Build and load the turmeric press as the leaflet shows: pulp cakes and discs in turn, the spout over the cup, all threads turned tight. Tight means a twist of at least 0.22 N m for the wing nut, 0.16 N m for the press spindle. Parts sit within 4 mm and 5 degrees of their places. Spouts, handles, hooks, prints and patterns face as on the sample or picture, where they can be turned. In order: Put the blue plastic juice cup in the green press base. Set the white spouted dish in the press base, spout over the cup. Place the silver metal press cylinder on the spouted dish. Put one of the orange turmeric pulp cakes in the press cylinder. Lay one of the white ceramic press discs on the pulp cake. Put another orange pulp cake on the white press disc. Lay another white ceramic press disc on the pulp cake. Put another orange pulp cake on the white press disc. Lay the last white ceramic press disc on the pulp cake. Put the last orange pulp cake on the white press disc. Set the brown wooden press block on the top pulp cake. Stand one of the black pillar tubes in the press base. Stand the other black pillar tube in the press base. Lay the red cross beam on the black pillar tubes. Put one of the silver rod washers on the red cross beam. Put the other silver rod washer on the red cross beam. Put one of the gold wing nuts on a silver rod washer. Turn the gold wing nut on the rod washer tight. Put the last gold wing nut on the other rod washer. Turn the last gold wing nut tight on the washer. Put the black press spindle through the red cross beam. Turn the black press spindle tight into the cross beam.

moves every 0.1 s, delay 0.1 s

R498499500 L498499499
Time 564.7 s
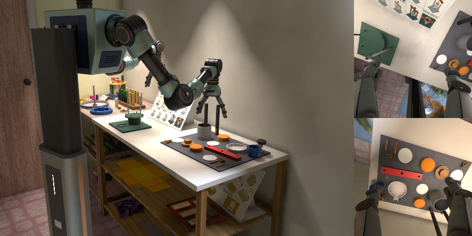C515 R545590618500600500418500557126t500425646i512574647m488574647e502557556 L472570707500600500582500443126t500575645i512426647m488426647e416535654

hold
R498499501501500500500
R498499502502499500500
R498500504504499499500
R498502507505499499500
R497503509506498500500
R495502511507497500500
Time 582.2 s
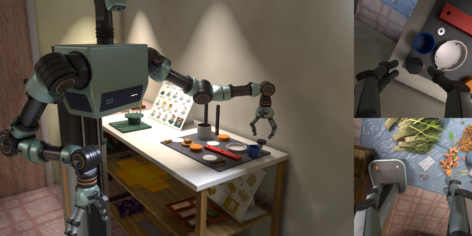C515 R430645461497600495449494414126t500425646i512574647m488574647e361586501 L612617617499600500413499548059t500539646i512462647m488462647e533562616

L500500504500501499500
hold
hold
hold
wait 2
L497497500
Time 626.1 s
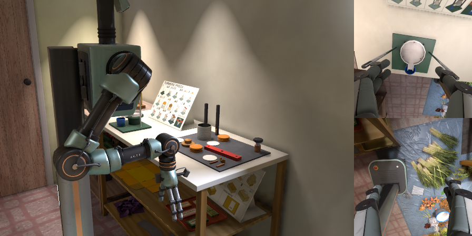C515 R494645492503600494542494410126t500425646i512574647m488574647e423586457 L432581745499600499563500422090t500554646i512447647m488447647e407540672

L532482478503500498500t500503499i500497500m500497500
L541500472503501498500i500498500
L543510470503501497500
L544515470503501497500
L543515471502500498500
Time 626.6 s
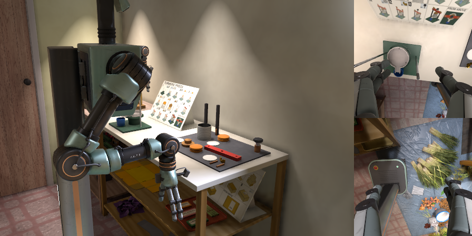C515 R494645492503600494542494410126t500425646i512574647m488574647e423586457 L452580732502600506562503422095t500557645i512445647m488444647e401543670

L545516471502501498500
L545515472502501498500
L544515472
L544515471501501499500
L544515471501501499500
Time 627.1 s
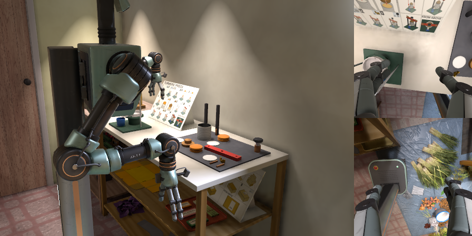C515 R494645492503600494542494410126t500425646i512574647m488574647e423586457 L474588718504600508561504421096t500557645i512445647m488444647e411555667

L544515471
L543514472
L544514471500501500500
L543514471
L543514471499501500500
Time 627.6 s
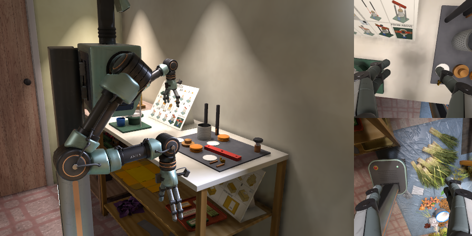C515 R494645492503600494542494410126t500425646i512574647m488574647e423586457 L500598702505599509560504420096t500557645i512445647m488444647e437571656

L543514472499501501500
L544515472499501501500
L543515472498501501500
L543515472498501501500
L543514472497501501500
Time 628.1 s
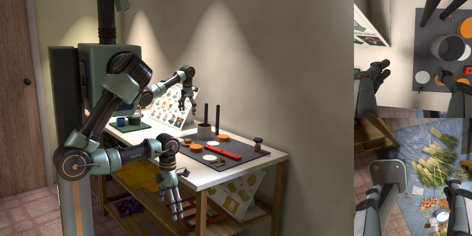C515 R494645492503600494542494410126t500425646i512574647m488574647e423586457 L524606687503600505559503419096t500557645i512445647m488444647e459572642

L541514473497501501500
L537512476497501501500
L531510480498500501500
L521506486499500501500
L512504491
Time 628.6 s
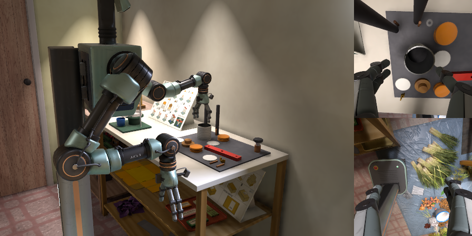C515 R494645492503600495542494410126t500425646i512574647m488574647e423586457 L542613676500600500558501418096t500557645i512445647m488444647e474563634

L505501496
hold
L499499500
L499500500499500500500
hold
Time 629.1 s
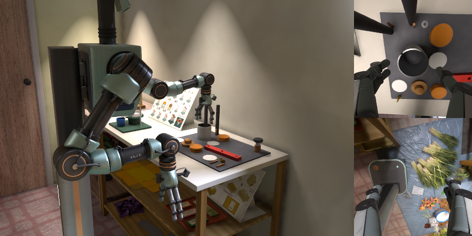C515 R494645492503600495542494410126t500425646i512574647m488574647e423585457 L543614675500600500558500418096t500557645i512445647m488444647e475561633

L499498499
hold
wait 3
L499499500
L498499501
hold
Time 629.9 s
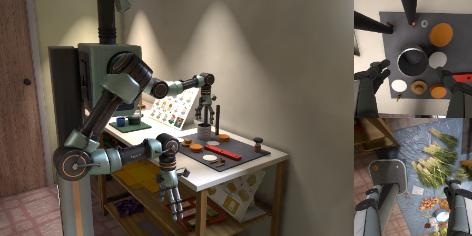C515 R494645492503600495542494410126t500425646i512574647m488574647e423586457 L543614675500600500558500418096t500557645i512445647m488444647e475561634

hold
L499499499
hold
L499502498
L499507498
L499513498
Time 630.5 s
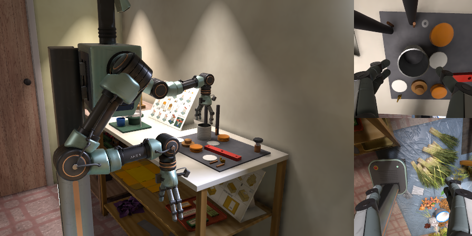C515 R494645492503600495542494410126t500425646i512574647m488574647e423586457 L543615675500600500558500418096t500557645i512445647m488444647e475562634

L499518498501500499500
L499518498
L499514499
L499509499
hold
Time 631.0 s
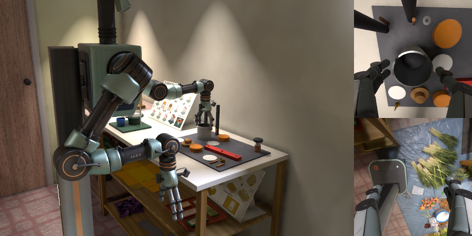C515 R494645492503600495542494410126t500425646i512574647m488574647e423586457 L543623674500600500558500418096t500557645i512445647m488444647e475564633

hold
hold
Lt500493500i500504500m500504500
hold
Li500504500m500504500
L499499500t500499500i500504500m500504500
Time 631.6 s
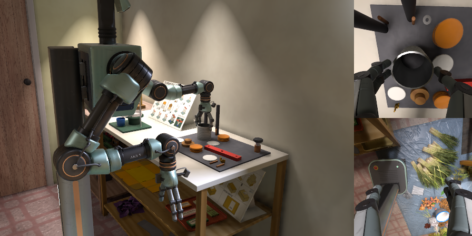C515 R494645492503600495542494410126t500425646i512574647m488574647e423586457 L543624674500600500558500418085t500550645i512448647m488448647e475564633

Li500504500m500504500
Lt500499500i500504500m500504500
Lt500498500i500504500m500504500
Lt500497500i500504500m500504500
Lt500497500i500504500m500504500
Lt500497500i500499500m500505500
Lt500502500i500499500
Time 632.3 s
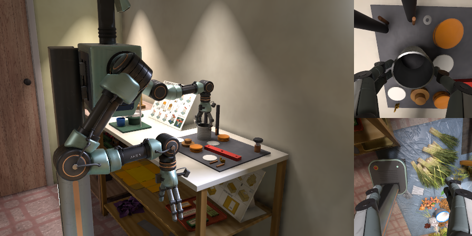C515 R494645492503600495542494410126t500425646i512574647m488574647e423586457 L543624674500600500558500418078t500548645i512453647m488454647e475564633

Lt500497500i500504500m500503500
Lt500491500i500508500m500506500
Lt500486499i500511499m500510499
L499496499m500510499
L499490499t500486499i500512499m500512499
L496481503500501500500
L491473510500503500500
L482469520500505500500t500485499
